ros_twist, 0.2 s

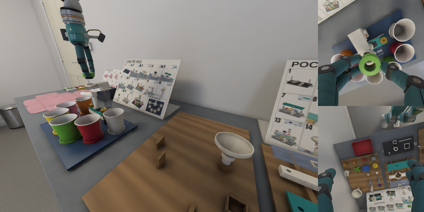R 285 -332 370, 0 0 -100, 0 100 0, 126, tips 0 -75 146, 12 74 147, -12 74 147. L 271 555 222, 1 1 -100, -35 -94 -2, 32, tips 0 24 145, 12 -25 147, -12 -24 147. Base. Head 46 24. Camera 173 66 269, 64 66 -41, 72 -70 0

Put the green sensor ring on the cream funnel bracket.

right_twist: {linear: {x: 0.000, y: 0.000, z: 0.000}, angular: {x: 0.00, y: 0.00, z: 0.00}}
right_gripper: {position: 0.126}
right_thumb: {thumb_x: 0.000, thumb_y: 0.000, thumb_z: 0.000}
right_index: {index_x: 0.000, index_y: 0.000, index_z: 0.000}
right_middle: {middle_x: 0.000, middle_y: 0.000, middle_z: 0.000}
left_twist: {linear: {x: -0.008, y: 0.021, z: -0.062}, angular: {x: 0.00, y: 0.00, z: 0.00}}
left_gripper: {position: 0.017}
left_thumb: {thumb_x: 0.000, thumb_y: 0.000, thumb_z: 0.000}
left_index: {index_x: 0.000, index_y: 0.000, index_z: 0.000}
left_middle: {middle_x: 0.000, middle_y: 0.000, middle_z: 0.000}
cmd_vel: {linear: {x: 0.000, y: 0.000}, angular: {z: 0.00}}
head: {pan: 0.00, tilt: 0.00}
